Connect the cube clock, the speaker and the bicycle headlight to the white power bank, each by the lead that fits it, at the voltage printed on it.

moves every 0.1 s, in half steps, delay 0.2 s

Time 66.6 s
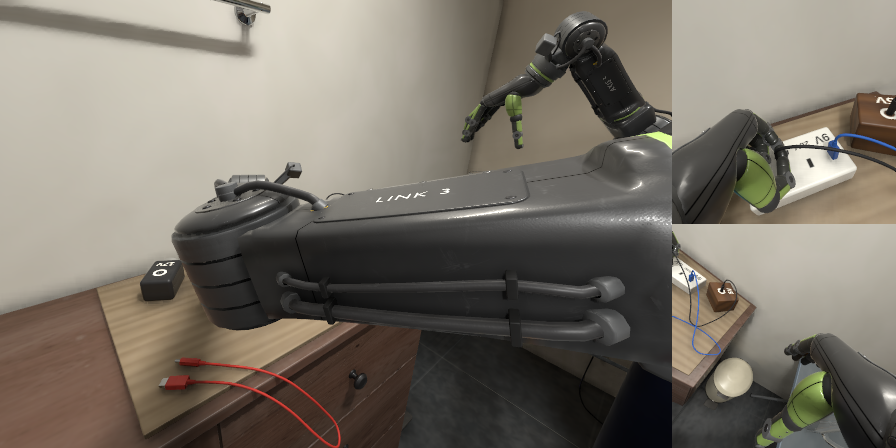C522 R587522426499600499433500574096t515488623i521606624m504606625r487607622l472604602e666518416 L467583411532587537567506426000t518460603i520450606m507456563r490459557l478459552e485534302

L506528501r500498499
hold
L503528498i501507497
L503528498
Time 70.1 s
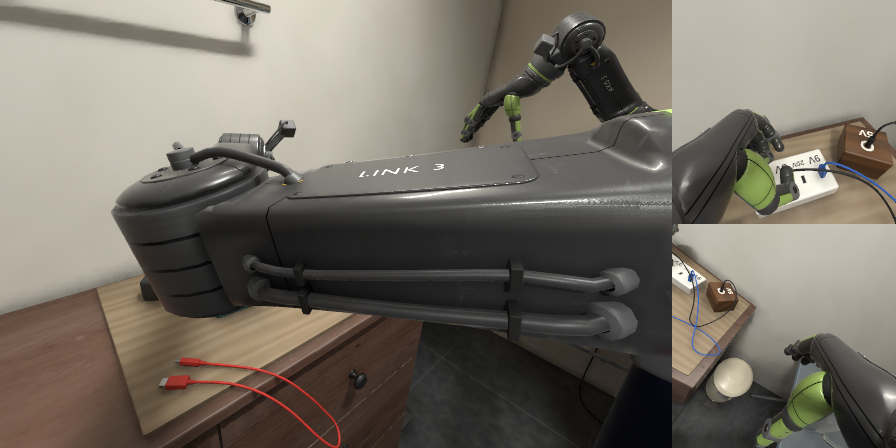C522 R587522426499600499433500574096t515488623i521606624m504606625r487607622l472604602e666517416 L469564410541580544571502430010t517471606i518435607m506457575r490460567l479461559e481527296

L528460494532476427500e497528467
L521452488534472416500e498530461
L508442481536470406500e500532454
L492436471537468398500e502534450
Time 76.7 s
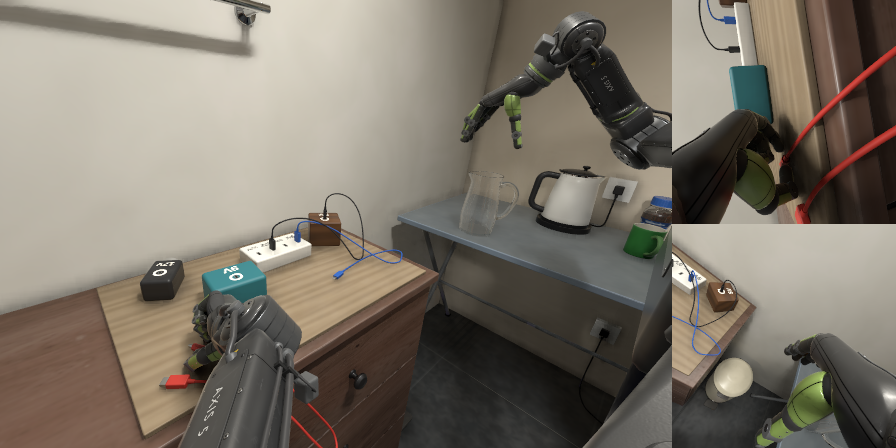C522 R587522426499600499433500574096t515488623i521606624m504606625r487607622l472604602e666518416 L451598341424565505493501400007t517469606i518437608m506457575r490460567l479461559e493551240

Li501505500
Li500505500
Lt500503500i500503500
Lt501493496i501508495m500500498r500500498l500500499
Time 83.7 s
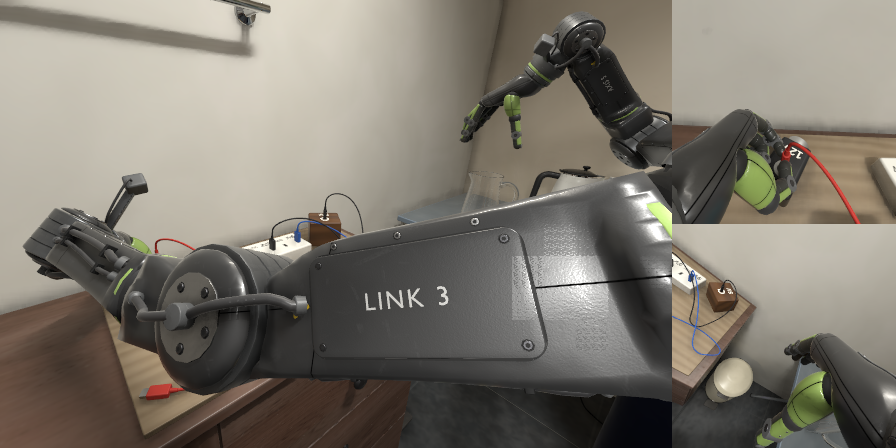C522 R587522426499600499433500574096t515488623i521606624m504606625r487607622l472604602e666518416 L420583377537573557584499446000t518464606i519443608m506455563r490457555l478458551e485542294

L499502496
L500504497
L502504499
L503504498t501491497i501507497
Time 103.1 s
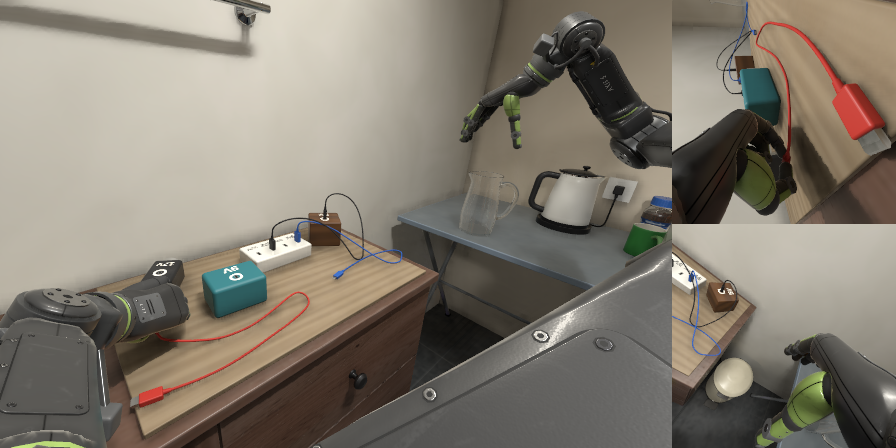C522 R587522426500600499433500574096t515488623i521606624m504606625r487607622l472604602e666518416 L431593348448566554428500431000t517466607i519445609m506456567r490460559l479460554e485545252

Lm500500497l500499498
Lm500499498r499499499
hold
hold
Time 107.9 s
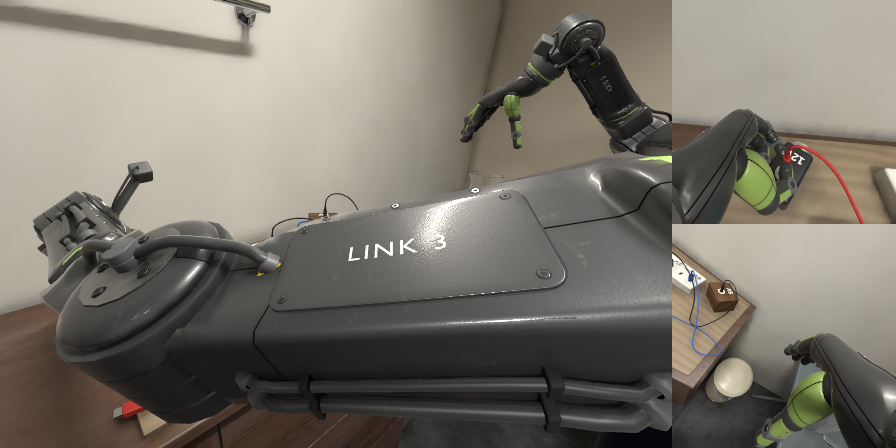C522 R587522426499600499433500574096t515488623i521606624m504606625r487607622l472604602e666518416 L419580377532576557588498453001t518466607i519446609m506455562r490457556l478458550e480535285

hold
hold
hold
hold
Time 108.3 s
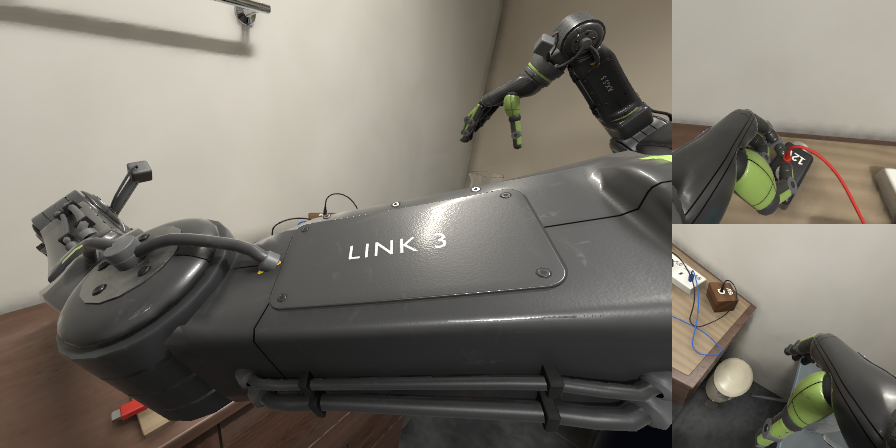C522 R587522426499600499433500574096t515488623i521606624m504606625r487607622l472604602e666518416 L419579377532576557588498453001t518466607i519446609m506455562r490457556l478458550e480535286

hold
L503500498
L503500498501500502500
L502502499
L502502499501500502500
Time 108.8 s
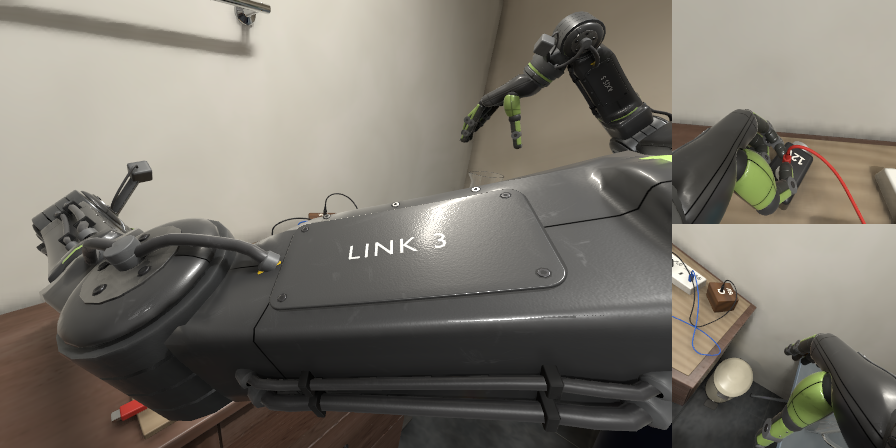C522 R587522426499600499433500574096t515488623i521606624m504606625r487607622l472604602e666518416 L419580377532576557588498453001t518466607i519446609m506455562r490457556l478458550e480535286

L503502498502500503500
L503500498
L500502497500500503500
L500502497501500504500
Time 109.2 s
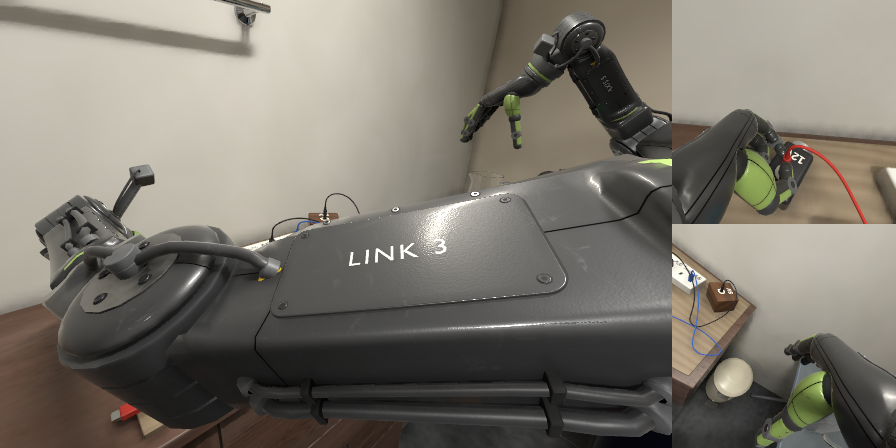C522 R587522426499600499433500574096t515488623i521606624m504606625r487607622l472604602e666518416 L419580377531576558588500453001t518466607i519446609m506455562r490457556l478458550e480536285

hold
L503500498501500502500
L502504499
L502506499
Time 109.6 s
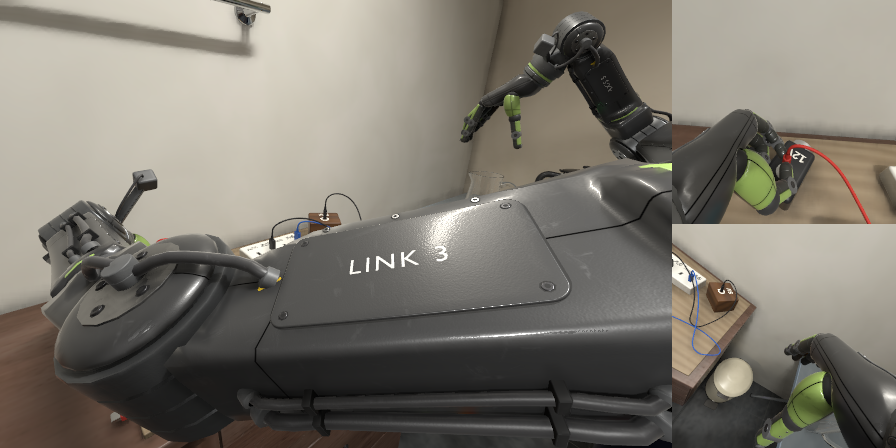C522 R587522426499600499433500574096t515488623i521606624m504606625r487607622l472604602e666518416 L419581377529576558588502453001t518466607i519446609m506455562r490457556l478458550e480537284

L502506499
L503506498
Lt501487492i503513490
Lt501485491i503515489
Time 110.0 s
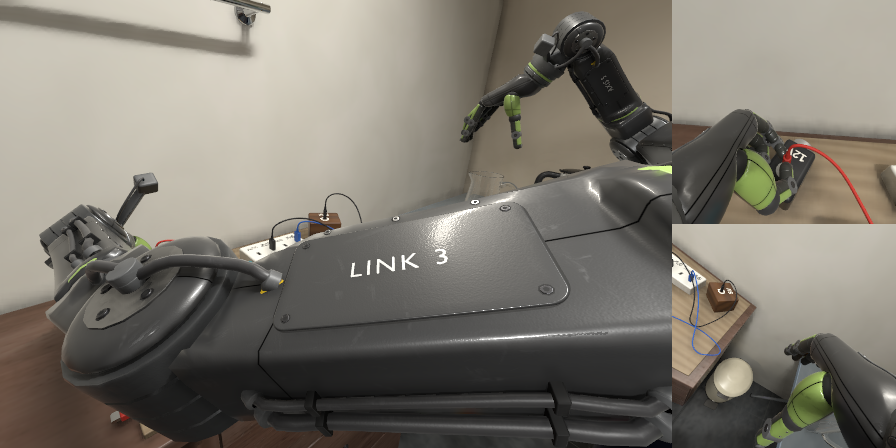C522 R587522426499600499433500574096t515488623i521606624m504606625r487607622l472604602e666518416 L419583377529576558588503453001t518466607i519446609m506455562r490457556l478458550e481538285

Lt502482489i504517487
Lt502480487i505519485
Lt502477484i505522482
L502506499t503476483i506523481
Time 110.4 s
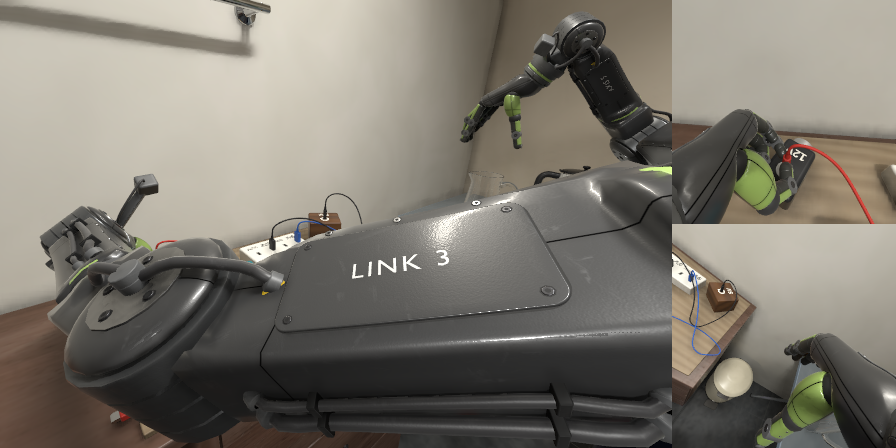C522 R587522426499600499433500574096t515488623i521606624m504606625r487607622l472604602e666518416 L419583377529576558588503453001t518466607i519446609m506455562r490457556l478458550e481538285

L502508499
L502510499
L502514499
hold
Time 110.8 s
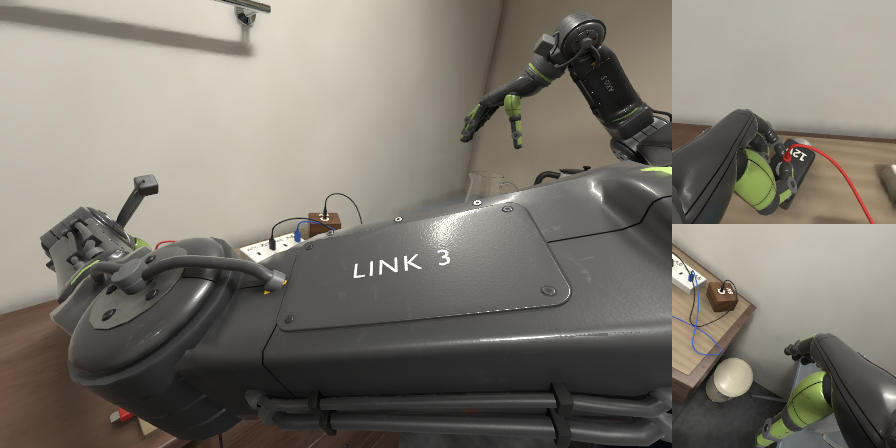C522 R587522426499600499433500574096t515488623i521606624m504606625r487607622l472604602e666518416 L419583377529576559588503453001t518466607i519446609m506455562r490457556l478458550e481538285

hold
hold
L503508498t501487492i503513491
L503504498t499500500i500501500
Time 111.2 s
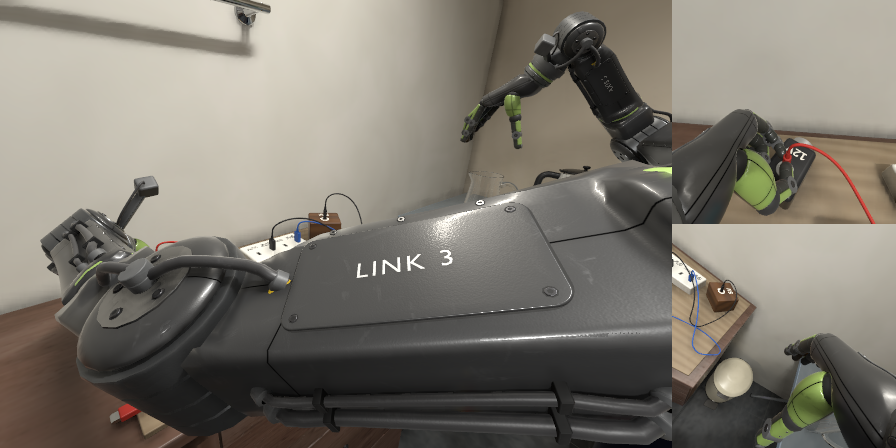C522 R587522426499600499433500574096t515488623i521606624m504606625r487607622l472604602e666518416 L419583377529576559588503453001t518466607i519446609m506455562r490457556l478458550e481538286

L503500498t500502500i500498500
L504498499t500505501i500496500
Lt500506501i499492500m500500502r500501502l500501501
L502494499t500503499i499493499m500501506r500504504l501502505
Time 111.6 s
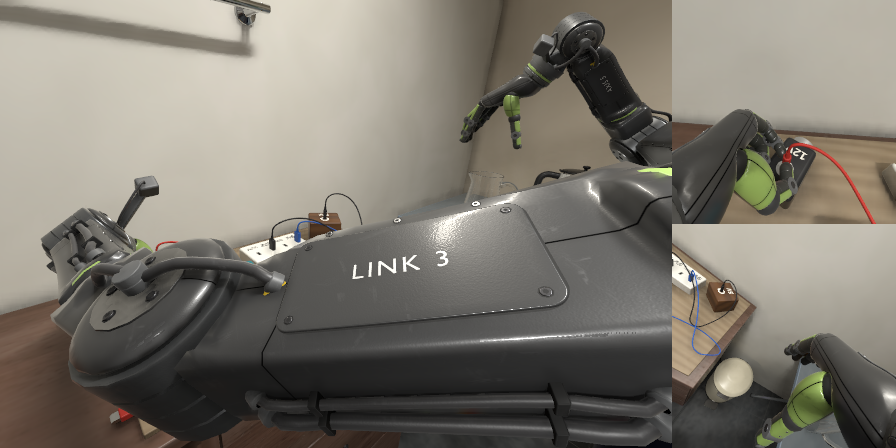C522 R587522426500600499433500574096t515488623i521606624m504606625r487607622l472604602e666518416 L419584377529576558588502453004t518468607i519443609m506455562r490457556l478458550e481538285

L503488498t500498499i500497499r500501505l500502504
L504482499t500494499i501506500m500501509r500501508l501502507
L506478501i501505500
L506478501t500495500i500505500
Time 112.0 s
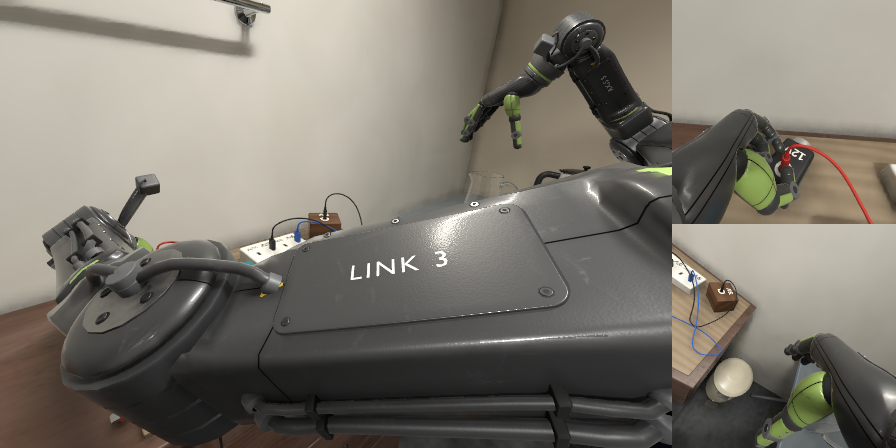C522 R587522426499600499433500574096t515488623i521606624m504606625r487607622l472604602e666518416 L419582377529576558588503453008t518470607i518438608m506456568r490459560l478460555e481538284

L504486499i500506500
L502494499
L502496499t500498499i501505499
Lt500501499i501502499
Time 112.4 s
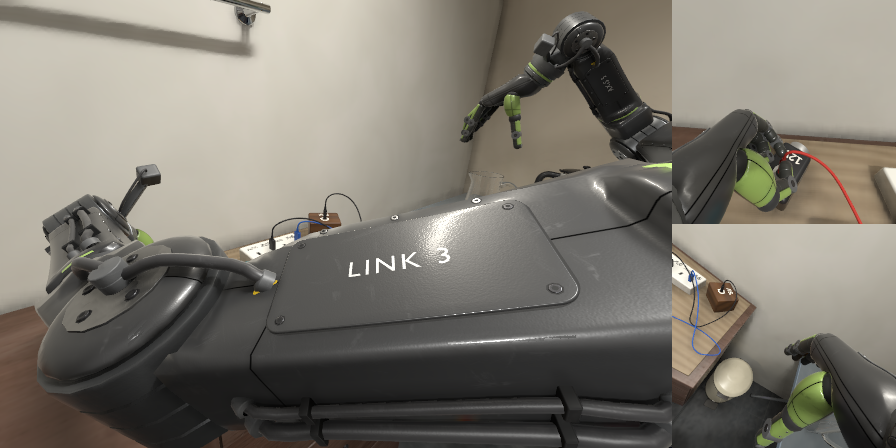C522 R587522426499600499433500574096t515488623i521606624m504606625r487607622l472604602e666518416 L420579377529576558588503453000t518464607i519445609m506457574r490459566l479461559e480537283

L503500498t500497497i501506496m500500499r500500499l500500499
L503502498t501492495i502509494m500500497r500500497l500500498
L502506496t501489494i502511493l501500497
L502512496m500500497r500500497
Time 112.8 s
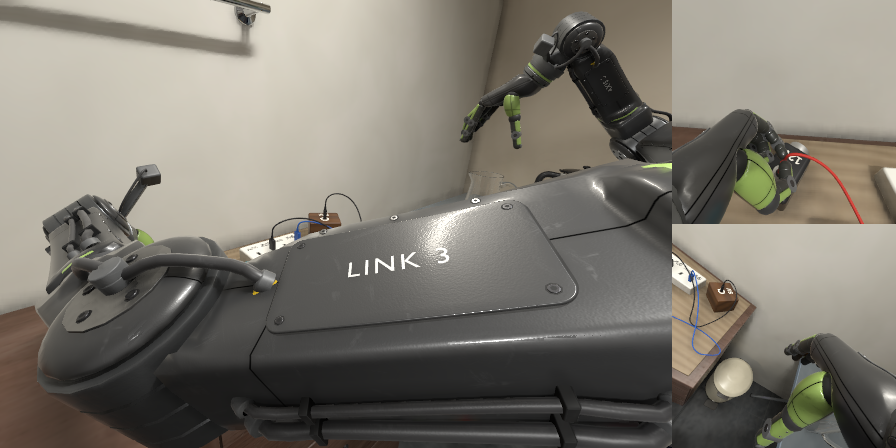C522 R587522426499600499433500574096t515488623i521606624m504606625r487607622l472604602e666518416 L420579377529576558588503453000t518465606i519447608m506457573r490459565l479461559e480537283

L502518496m500500497r500500497l501499497
L502524496m500500497
L500528497m500500497r500500497l500500498
L500528497m500500497l500500498
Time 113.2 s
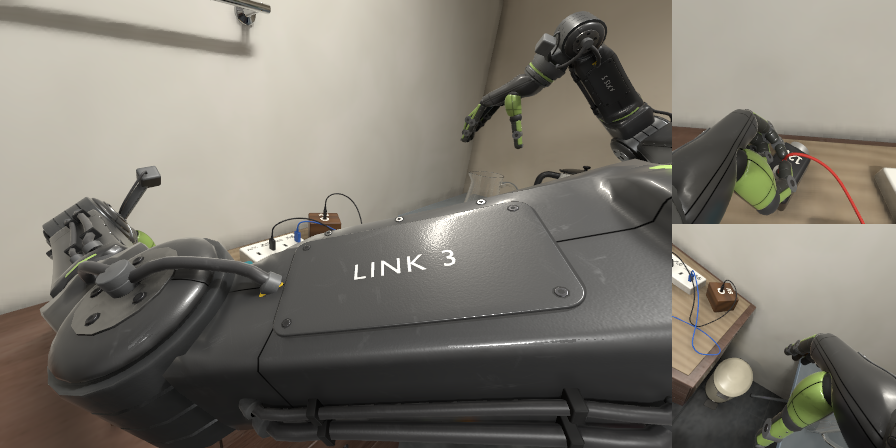C522 R587522426499600499433500574096t515488623i521606624m504606625r487607622l472604602e666518416 L420580377529575559588503453000t518465606i520447608m506457569r490459561l479461555e480537283

Lm500500497r500499497l500499498
L504526495497500500500
Lm500499498l500499499
Lm500499498r499499499l500499499
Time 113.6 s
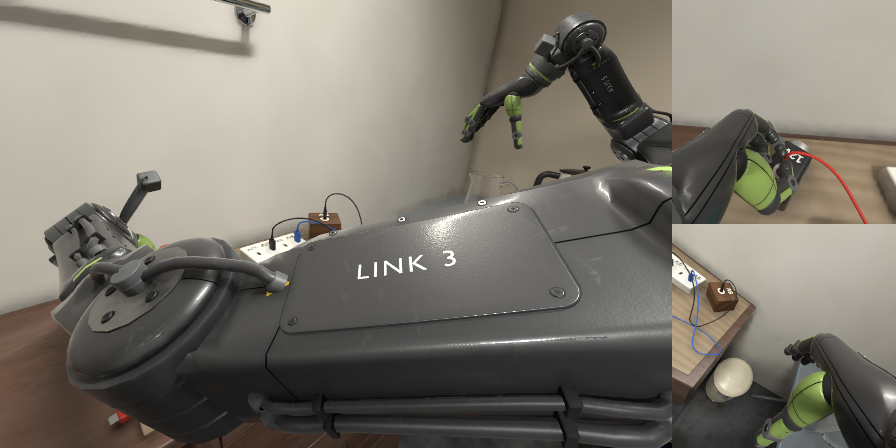C522 R587522426499600499433500574096t515488623i521606624m504606625r487607622l472604602e666518416 L420581377529575559588504453000t519465605i520447607m506456565r490459558l479460552e481538285

Lt500489495
L504518495t500494497i501505496m500500502r500500501l500500501
L505514496t499502500i499494499m500501507r500501504l501503503
L503510498t498507502i498486501m500501508r500502508l500501504
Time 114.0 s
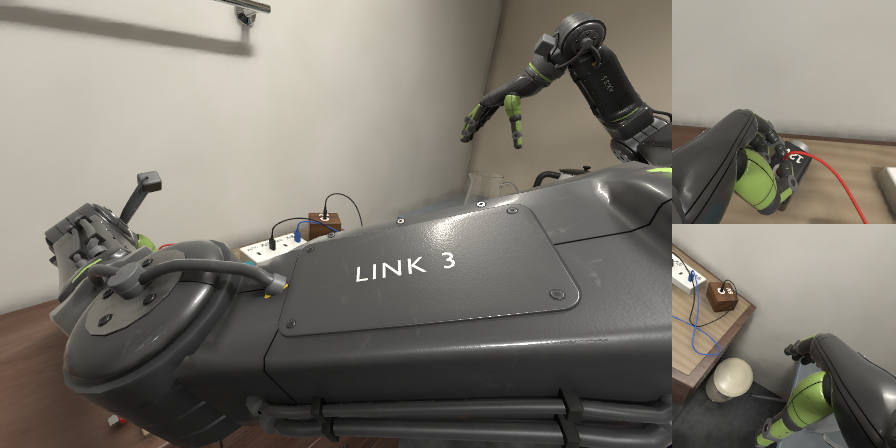C522 R587522426499600499433500574096t515488623i521606624m504606625r487607622l472604602e666518416 L420581377528575559588504453000t519465605i520447607m506456563r490458557l478459551e481538284

L503502498500500500500t498509503i498486502m500501508l500501504
L503498498t497511505i498489502m500500505
L502492499t499506501i499497500r500500502
L502488499t500501499l501500502
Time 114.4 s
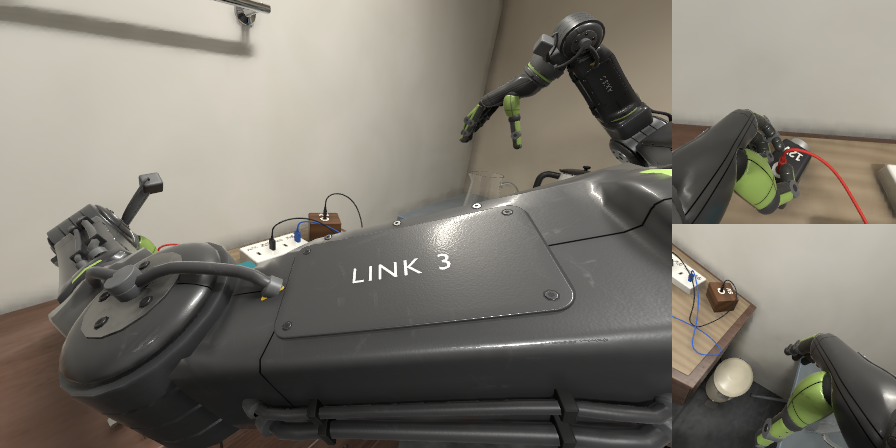C522 R587522426500600499433500574096t515488623i521606624m504606625r487607622l472604602e666518416 L420582377529576559588503453011t518471607i518434608m506457573r490460564l478461556e481538284

L500490497501500502500
L499490493
L499486488l500500501
L495476481l500500501
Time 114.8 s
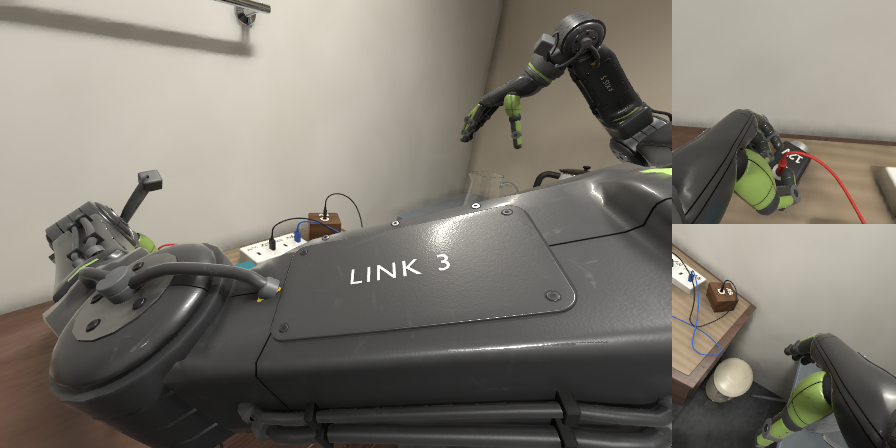C522 R587522426499600499433500574096t515488623i521606624m504606625r487607622l472604602e666518416 L420581377528576559588504453014t517474606i517432608m506457574r490460566l479461558e481538283

L493466475498502501500
L497468467491502505500e488474469
L508480461483502508500
L516494455477504513500
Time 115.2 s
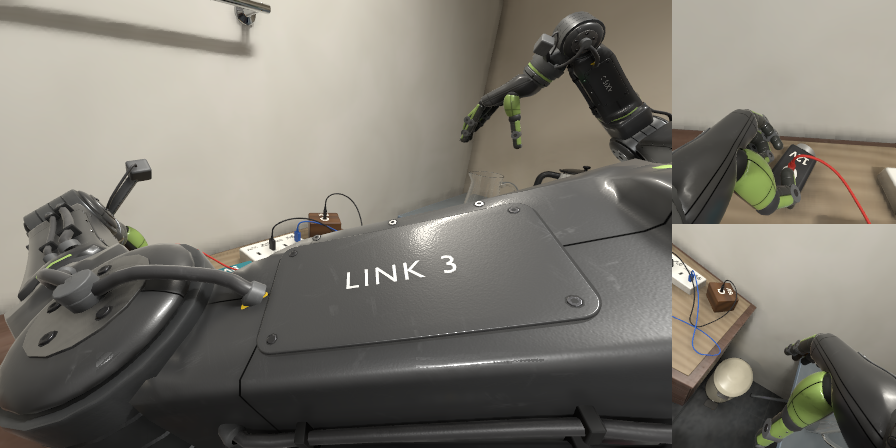C522 R587522426499600499433500574096t515488623i521606624m504606625r487607622l472604602e666518416 L418576373528577558588504452014t517474606i517432608m506457574r490460566l479461559e479536279

L520506451471506515500
L525512450469508516500
L526512452468508517500
L525512450468506517500
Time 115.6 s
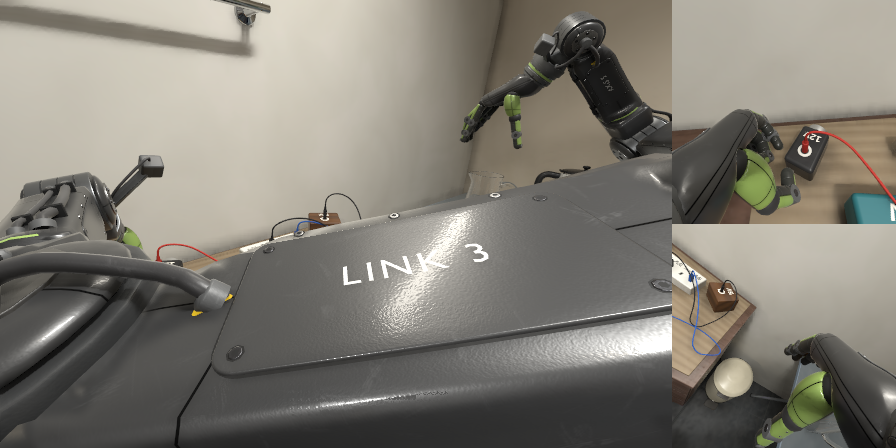C522 R587522426499600499433500574096t515488623i521606624m504606625r487607622l472604602e666518416 L421576362521589541586503449014t517474606i517432608m506457574r490460566l479461559e477531269

L526512449469506519500
L528514451468506520500
L526514452468508520500
L525514450469508519500
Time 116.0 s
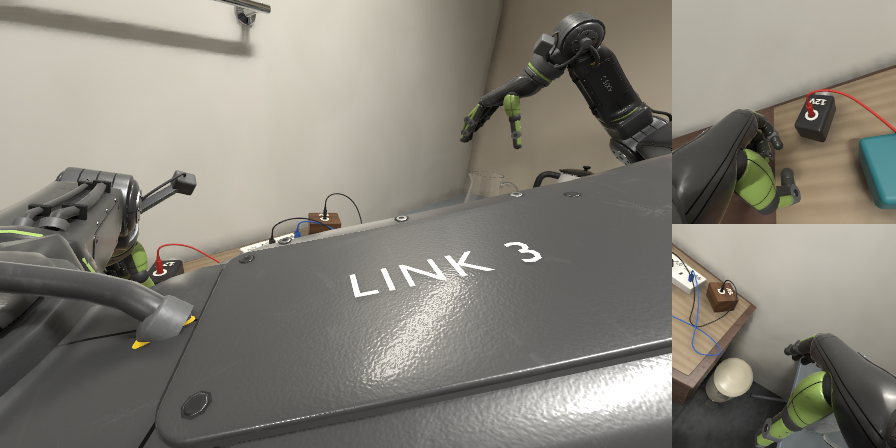C522 R587522426499600499433500574096t515488623i521606624m504606625r487607622l472604602e666518416 L426580351509598518583503444014t517474606i517432608m506457574r490460566l479461559e477527260

L526514449469506519500
L528516451469506522500e502490480
L526516452469506522500e502490483
L526516452470506520500
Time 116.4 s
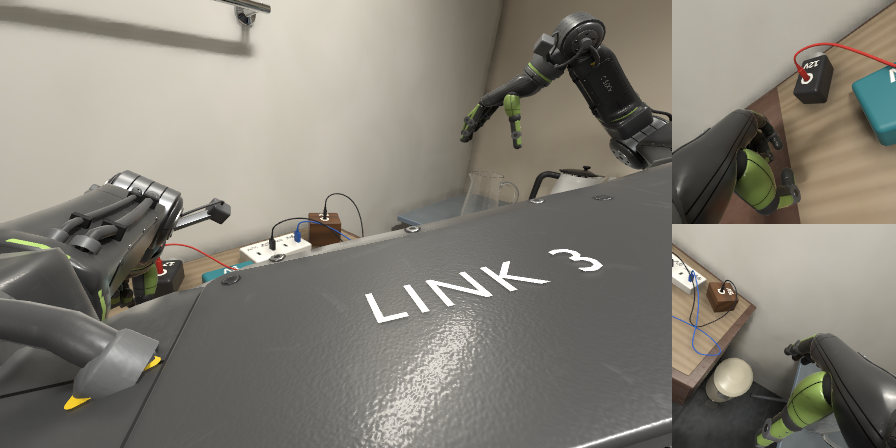C522 R587522426500600499433500574096t515488623i521606624m504606625r487607622l472604602e666518416 L431583339493600494579501439014t517474606i517432608m506457574r490460566l479461559e477526254

L526518449472506522500
L526518449470506523500
L526518449470506523500
L526518452472504522500
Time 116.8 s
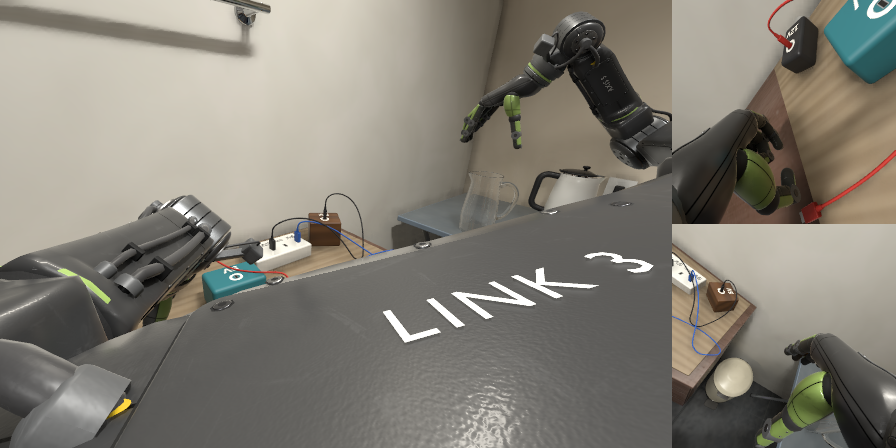C522 R587522426500600499433500574096t515488623i521606624m504606625r487607622l472604602e666518416 L436587327476593473576501435014t517474606i517432608m506457574r490460566l479461559e478525250

L524516456476504521500
L517512467482504516500
L511506479487502510500
L507502489
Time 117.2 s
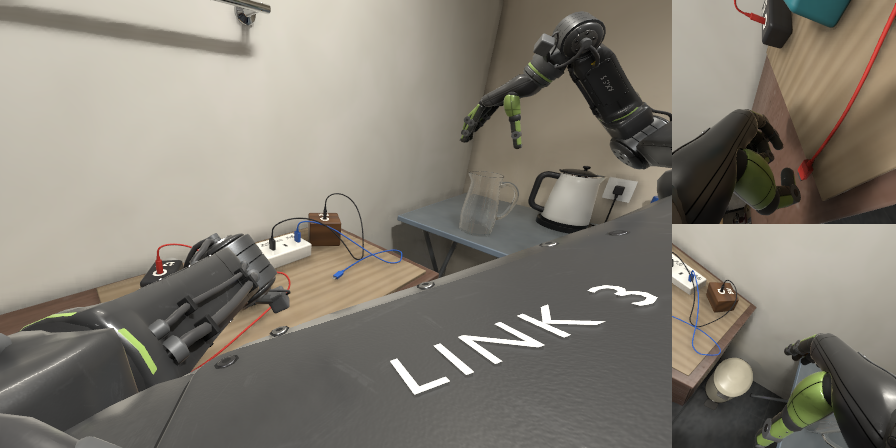C522 R587522426499600499433500574096t515488623i521606624m504606625r487607622l472604602e666518416 L441591316460581457574501432014t517474606i517432608m506457574r490460566l479461559e479526248

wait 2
L500498497
hold
L500504497
L500512497498496501500
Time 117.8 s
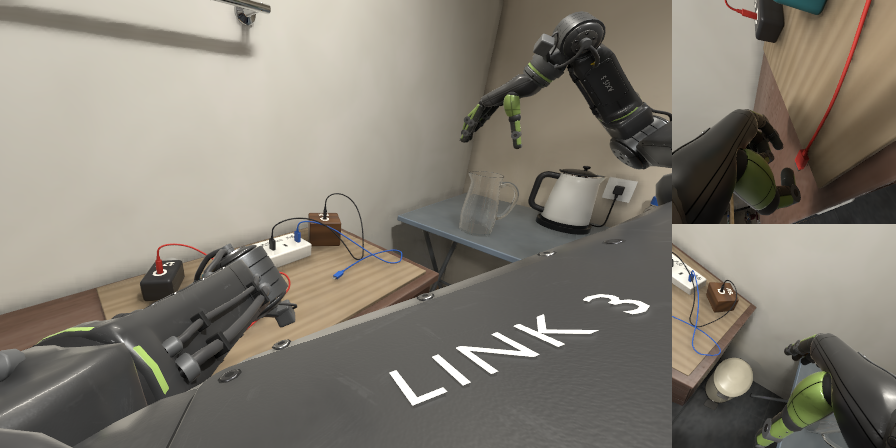C522 R587522426499600499433500574096t515488623i521606624m504606625r487607622l472604602e666518416 L442591314457578454573500432014t517474606i517432608m506457574r490460566l479461559e479527247

L499518496
L499520496498496501500
L500520497
L502518499500498500500
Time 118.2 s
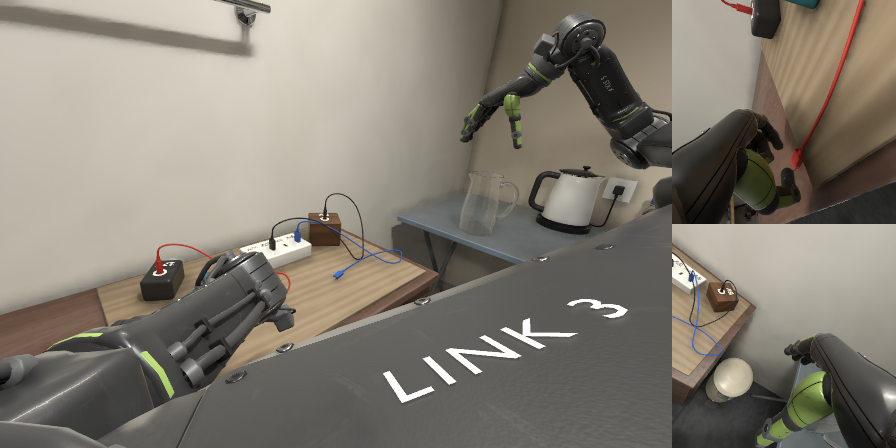C522 R587522426499600499433500574096t515488623i521606624m504606625r487607622l472604602e666518416 L441594314458577453574500433014t517474606i517432608m506457574r490460566l479461559e479528248

L502512499
L502508499
L502506499
hold
